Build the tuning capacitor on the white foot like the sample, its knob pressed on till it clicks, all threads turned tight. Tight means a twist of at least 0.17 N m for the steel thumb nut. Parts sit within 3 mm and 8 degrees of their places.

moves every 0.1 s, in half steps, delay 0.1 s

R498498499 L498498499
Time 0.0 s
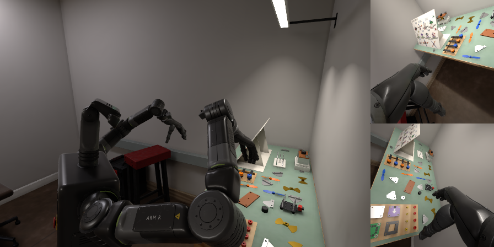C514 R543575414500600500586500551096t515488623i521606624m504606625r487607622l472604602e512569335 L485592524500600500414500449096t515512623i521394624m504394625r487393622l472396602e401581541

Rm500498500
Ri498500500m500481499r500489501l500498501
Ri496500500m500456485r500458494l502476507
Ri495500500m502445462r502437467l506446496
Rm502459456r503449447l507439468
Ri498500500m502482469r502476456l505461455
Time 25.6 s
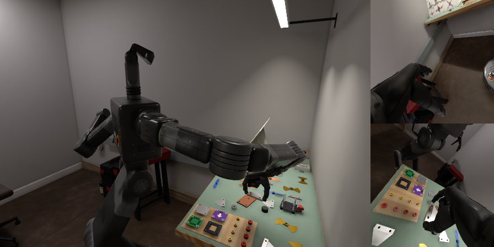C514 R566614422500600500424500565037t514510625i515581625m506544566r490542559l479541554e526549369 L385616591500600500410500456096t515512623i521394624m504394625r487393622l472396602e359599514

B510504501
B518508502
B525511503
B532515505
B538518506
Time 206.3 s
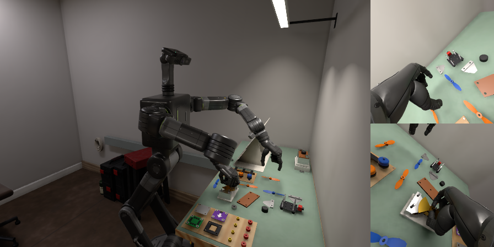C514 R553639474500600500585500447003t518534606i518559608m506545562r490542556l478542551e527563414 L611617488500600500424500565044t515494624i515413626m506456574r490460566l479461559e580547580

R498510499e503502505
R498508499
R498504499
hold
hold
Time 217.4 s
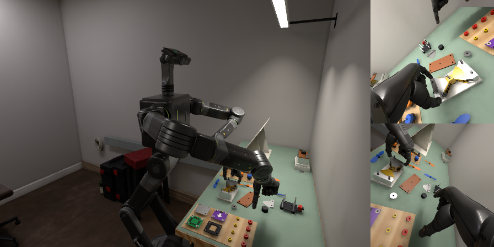C514 R572620423499600500568500573071t516489623i515606624m506544574r490540566l479539559e490541382 L560635486500600500414500551037t515488625i515417626m506456567r490459559l478459554e580566564

Rt499499500
R505502510499506498500t499509501i499495501 Lt500497500i501503500
R521514527497518497500t500511501i500490502 Lt500499500i500501500
R536526548493524494500t500514501i500489501e548490522 L499492504t500501500i500499500
R549532560490522491500i500488500e570482537 L499478504t500502500i499498500
R554534566486518490500i500495500e585474552 L499466502499500502500t500502500i500498500
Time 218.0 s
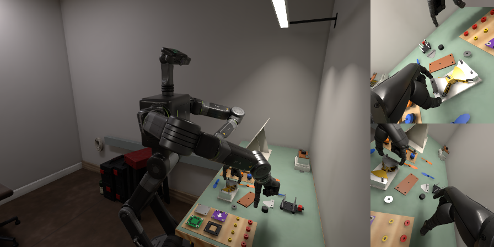C514 R578624429502600497576500564051t515502626i515593625m506544574r490540566l479539559e498539386 L560634486500600500414500551039t515489625i515416626m506456567r490459559l478459554e580566564

R558536571483504487500i500495500e591486560 L501458502t500503500i500498500m500500501r500500501l500500501e506468502
R568542582482478482500t500501498e579538552 L503456505500502500500m500500504r500501503l500500502
R572546590483456480500t500497500i500494500m500500499e566580546 L518452509500508500500t500502500m500500505r500502503l500500503
R564544579487448482500t499500500i500499500m500499500e554596543 L544458521500518500500m500500505r500502503l500500502
R551538563489452486500t500502500m500499500e539582538 L575464536500528500500r500500502l500500502
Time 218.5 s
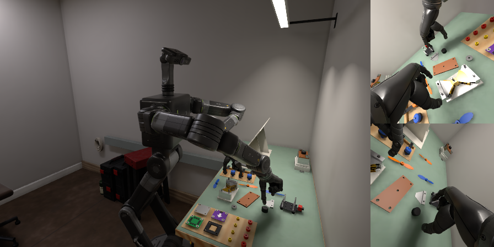C514 R595634447517598486563500578047t515503625i515586625m506544574r490540566l479539559e516548398 L563624488499600500417499555042t515492625i515414626m506457572r490461562l478459556e581557569

R533532543495464490500i500502500m500500501e527564531 L602470550500534500500m500500502r500500502
R519524528497476495500e513546520 L617474555500534500500r500500502
R506514514 L622476554498528499500m500500501r500500502
R501502504501496498500 L611476547498520499500l501501501
L595478538r500499501
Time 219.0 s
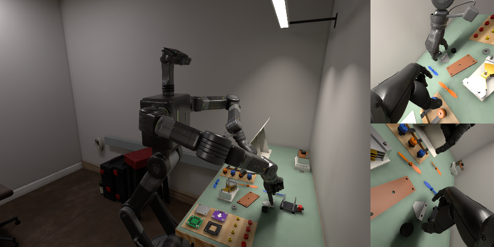C514 R600640454523596487548500588044t515506625i515588625m506543575r490540566l479539559e520557403 L587619498499600500431499573043t515493625i515414626m506457574r490461565l478459558e576546593

L575478528500504500500
L553480519500502500500l500501501
L533484514
hold
hold
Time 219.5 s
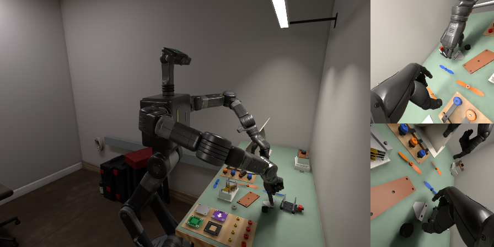C514 R600640454524596487548500588044t515506625i515588625m506543575r490540566l479539559e519557402 L602614504499600500434500575043t515493625i515414626m506457574r490460566l478461559e574543597

L498498499
hold
R498498499
L496498499
R498498499
R499498498 L495498496
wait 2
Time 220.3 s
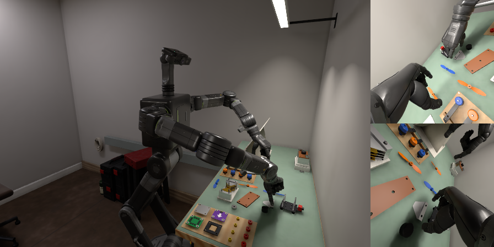C514 R600640453524596487548500588044t515506625i515588625m506543575r490540566l479539559e519558402 L602614504499600500434500575043t515493625i515414626m506457574r490460566l478461559e574543597

hold
R497510503498500499500
R496524505
R496532507
R497530503
R498520499
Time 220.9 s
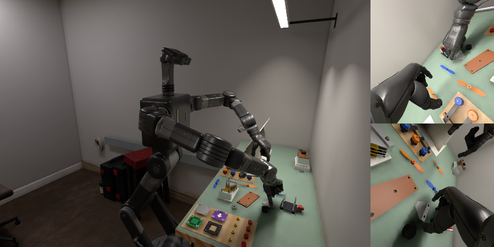C514 R600645454524596487548500588044t515506625i515588625m506543575r490540566l479539559e520561404 L602614504499600500434500575043t515493625i515414626m506457574r490460566l478461559e574543597

R496514499
hold
hold
hold
Rt500502500i500497500
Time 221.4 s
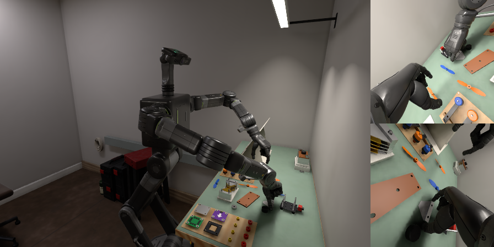C514 R600646454524596487548500588043t515506624i515586625m506543575r490540566l479539559e520562404 L602614504499600500434500575043t515493625i515414626m506457574r490460566l478461559e574543597

Rt500504500i500495500
hold
Ri500495500
Rt500504500i500494500
hold
Ri501495500
Rt501504500i501495500
R497502497i501495500
Rt501504500
Rt501502500i501497500m500500499
Rt501505500i501494500m500500497r500500497l500501498
Rl501500497
R496500499t501506500i501493500m500500497r500500497l501500497
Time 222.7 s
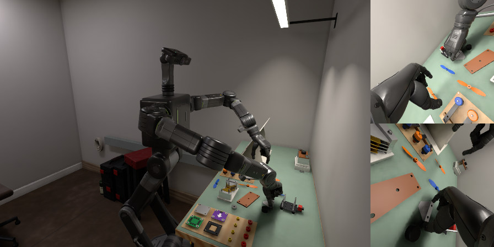C514 R600646454524596487548500588038t515509624i515582625m506544573r490540564l478539558e520562404 L602614504499600500434500575043t515493625i515414626m506457574r490460566l478461559e574543597

R496494499m500500497r500500497l501501498
R494478498500502500500
R494458500500506500500t500506500m500500497r500501497l500501498
R487448502500516500500e509430496
R477454506498524499500m500500497e509418498 Le502492499
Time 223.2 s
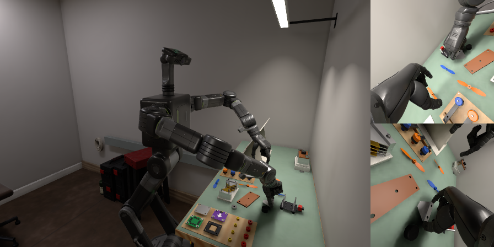C514 R599642454524596486550500587037t515510624i515581625m506544569r490541560l479540555e520556403 L602615504499600500434499575043t515493625i515414626m506457574r490460566l478461559e574543597

R471460508500530500500e500444494
R470462510502530501500e483488480
R473462507502532501500
R462454508500542500500
R438446511500560500500
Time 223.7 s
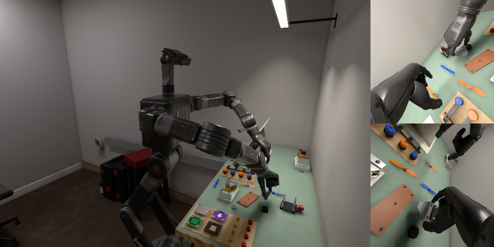C514 R592632456519596480572501570037t515510625i515581625m506544566r490541560l479540554e517550399 L602614504499600500434500575043t515493625i515414626m506457574r490460566l478461559e574542597

R419438514500576500500
R397438516500590500500e493516496
R378446519498602499500e518514518
R366470524498606499500e540528541
R364494523498606499500e554544559
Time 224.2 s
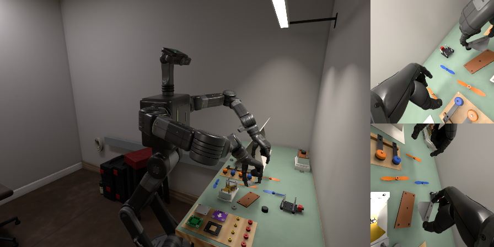C514 R570620459504596473599500513037t515510625i515581625m506544566r490541560l479540554e516555398 L602614504499600500434500575043t515493625i515414626m506457574r490460566l478461559e574542597

R379520521499594502500e557542571
R401536517498580501500e556524573
R434544512497554503500e545504559
R461546505497530503500e531496542
R483530501e515494519
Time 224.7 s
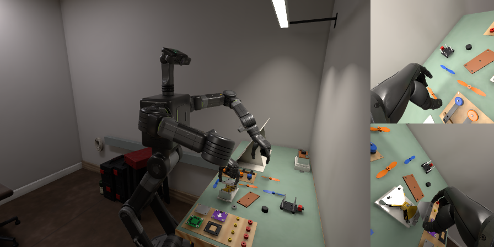C514 R547626464488596476587499451037t515510625i515581625m506544566r490541560l479540554e527560412 L602615504499600500434500575043t515493625i515414626m506457574r490460566l478461559e574542597

Re506496508
R496502499
R498500499
hold
hold
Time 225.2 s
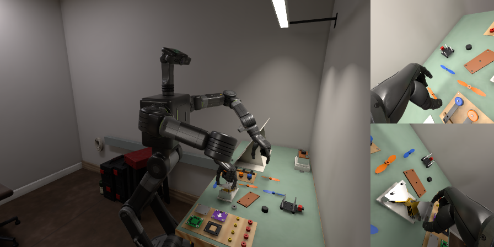C514 R546629464486596476586500449037t515510625i515581625m506544566r490541560l479540554e527560413 L602614504499600500434500575043t515493625i515414626m506457574r490460566l478461559e574542597

R501498498500502500500e504488501
R501498496e507478504
R501500496e507478504
R499502498e507482506
R498504499e507484506
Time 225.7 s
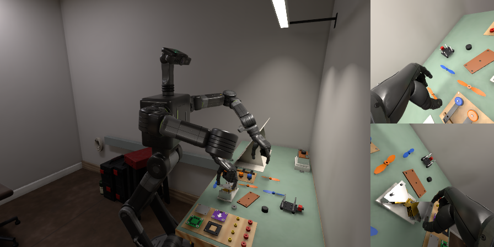C514 R547629463486596476586500448037t515510625i515581625m506544566r490541560l479540554e529556414 L602614504499600500434500575043t515493625i515414626m506457574r490460566l478461559e574542597

R498506499e507486506
R496508499e508482509
R496508499e507486506
R498508499
R498508499
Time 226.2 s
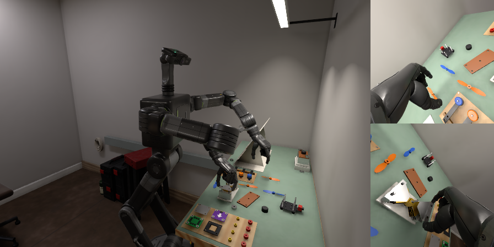C514 R547631463486596476586500448037t515510625i515581625m506544566r490541560l479540554e530554416 L602614504499600500434500575043t515493625i515414626m506457574r490460566l478461559e574542597

R498508499
R496508499
R496512499
R498512499
R498510499
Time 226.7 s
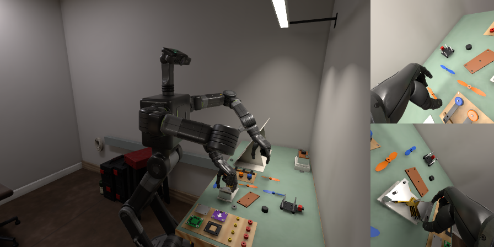C514 R547634463486596476586500448037t515510625i515581625m506544566r490541560l479540554e530556416 L602614504499600500434500575043t515493625i515414626m506457574r490460566l478461559e574542597

R498506499
R496504499t502506500r500501499l500500499
R498502499
hold
hold
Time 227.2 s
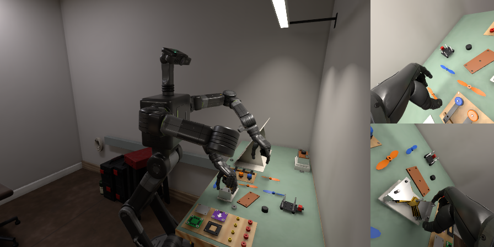C514 R547635463486596476586500448037t515510625i515581625m506544566r490542559l479540553e530556416 L602614504499600500434500575043t515493625i515414626m506457574r490460566l478461559e574542597

hold
Lt500502500i500497500
Lt500507500i500492500
Lt500514500i500486500
Lt501516498i501485498
Lt501512498i501490498
hold
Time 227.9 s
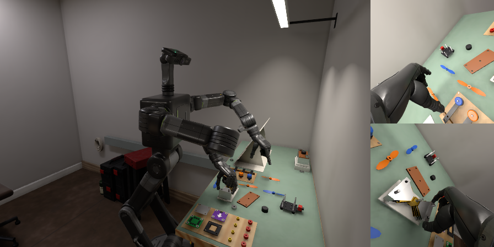C514 R547635463486596476586500448037t515510625i515581625m506544566r490542559l479540553e530556416 L602614504499600500434500575068t515510624i515398625m506457574r490460566l478461559e574542597

Lt500503499
hold
hold
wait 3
Rt501506500 Lt500498501i500501500
Rt500503500i500497500 Lt500488501i500506501
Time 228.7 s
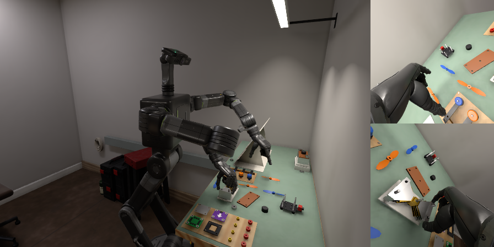C514 R547635463486596476586500448037t515510625i515581625m506544566r490542559l479540553e530556416 L602614504499600500434500575071t515512623i515396624m506457574r490460566l478461559e574542597

Rt500499500i500501500 Lt500484501i500511501
Lt500486498i500509500
Rt500498500i500502500 Lt500490493
Rt500498500i500502500 Li500508490
Rt500497500i500503500 Lt500497495i500509487
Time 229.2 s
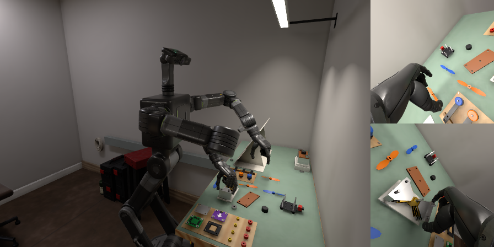C514 R547635463486596476586500448041t515508625i515583625m506544566r490542559l479540553e530556416 L602614504499600500434500575043t515492619i516412624m506457574r490460566l478461559e574542597

Rt500499500i500504500m500500502r500500502l500500502 Lt500496493i500504492
Rm500500505r500499504l500500503 Lt500497497i500500499
Rm500500506r500499505l500500503 Lt500494496i500502501m500500498r500500498l501500499
Rm500500505r500499505l500500503 Lt499499498i500502497m500500501r501500500l501500500
R497484497m500500503r500499503 Li499500497m500500501r500500501
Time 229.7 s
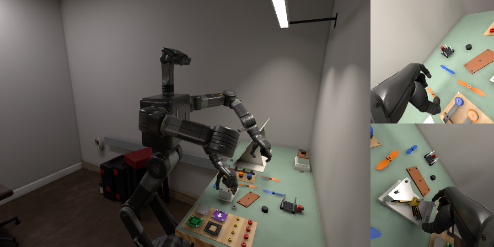C514 R547635463486596476586500448044t515506625i515587625m506543572r490541564l478540557e530556416 L602614504499600500434500575034t515486613i516419615m506457573r490460565l479461559e574542597

R497462497502500501500l500500502 Li500499497m500500501r500500501l500500501
R499446496m500500501r500500501e496462486 Lt500501500
R504442493502496501500l501499502e493452481
R515448471502486499500 L489504488500502500500
R531454442505472497500 L475518472500506500500
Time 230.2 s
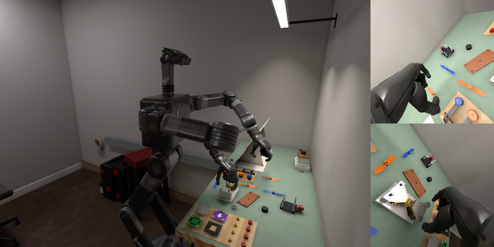C514 R548625462486596477587501451044t515506625i515587625m506543574r490540566l479539560e528548412 L602615504499600500434500575036t515488612i516418612m506457574r490460566l479461560e574542596

R544470407512458495500 L455536445500514500500
R547484382516448494500 L442548419500520500500
R530496367521442494500e324466368 L436556398501524498500e529536406
R508500365524438497500e295488380 L435558387501522498500
R482496384526440497500e295516411 L436558390
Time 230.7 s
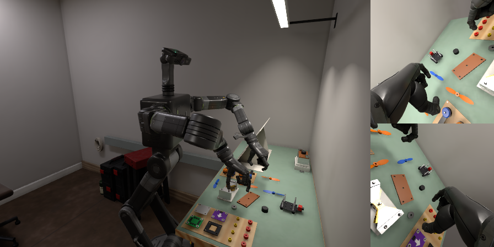C514 R557622439496599484599501485044t515506625i515587625m506543574r490540566l479539560e495539384 L591625487499600500445499583036t515488612i516418612m506457574r490460566l479461560e580549579

R462488408523446498500e313528441 L437556394498498499500
R457482440520460497500e355520468 L440554412498484499500
R463480464513472500500e402508486 L446550434498474499500
R477484485506482500500 L458542457500474500500
L472538475500478500500
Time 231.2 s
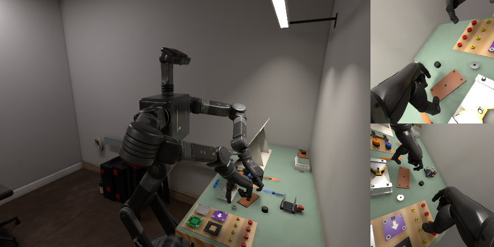C514 R549619422500600500598500520044t515506625i515587625m506543574r490540566l479539560e464542376 L577638466500600500439499579036t515488612i516418612m506457574r490460566l479461560e580564557

L485522487
L492512498498494499500
hold
hold
hold
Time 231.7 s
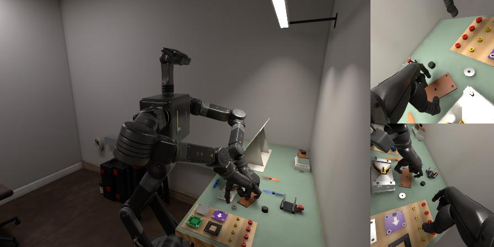C514 R549619422500600500597500523044t515506625i515587625m506543574r490540566l479539560e464542376 L574642463500600500432500574036t515488612i516418612m506457574r490460566l479461560e579568554

hold
L501498504
R499498504 L502498507
R498498506
hold
hold
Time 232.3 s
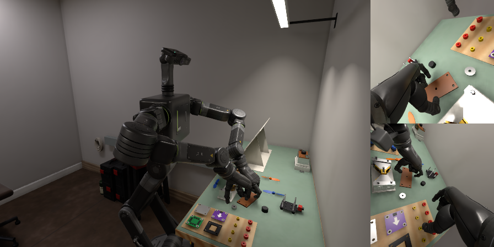C514 R549619422500600500597500523044t515506625i515587625m506543574r490540566l479539560e464542376 L575642464500600500432500574036t515488612i516418612m506457574r490460566l479461560e579568554

hold
L500510500
L500524500
L498534501
L499530502501502498500
L499522502
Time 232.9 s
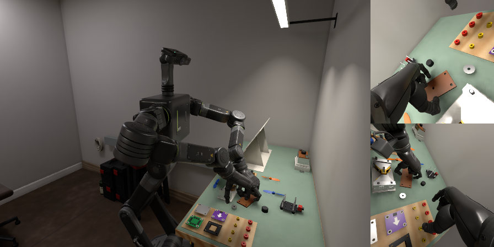C514 R549619422500600500597500523044t515506625i515587625m506543574r490540566l479539560e464542376 L575648463500600500433500574036t515488612i516418612m506457574r490460566l479461560e578571554

L499514502500500500500
hold
Li499500500
hold
Lt501500500
Li500500501
Lt502495495i501505495
L499504504
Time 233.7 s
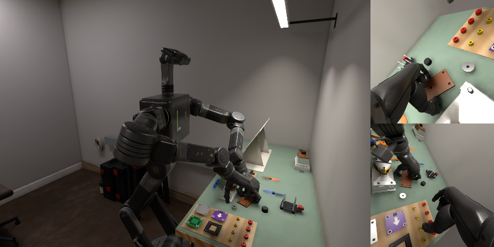C514 R549619422500600500597500523044t515506625i515587625m506543574r490540566l479539560e464542376 L575650463500600500433500574034t515487611i515419612m506457574r490460566l479461560e577572553

L499504504i501505496
L499502502t499501502i500501501
L499502502t499498503i500503502m500500498r500500498l500500498
Lm500500497r500500497
L499498504t501495499i501504499m500500497r500500497l501500497
